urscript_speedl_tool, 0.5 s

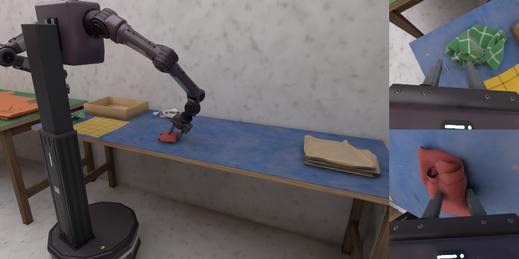R -115 548 1384, -51 84 21, 77 55 -33, 44. L -870 420 1660, -33 88 34, 81 8 58, 43. Base. Camera 576, 0 35 94, 100 0 0

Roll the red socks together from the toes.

speedl(in_tool([0.000, -0.006, 0.005, 0.27, 0.00, 0.00]), a=5) # right
rq_move(177) # right
speedl(in_tool([0.000, 0.000, 0.000, 0.00, 0.00, 0.00]), a=5) # left
rq_move(155) # left
set_base([0.000, 0.000, 0.000])
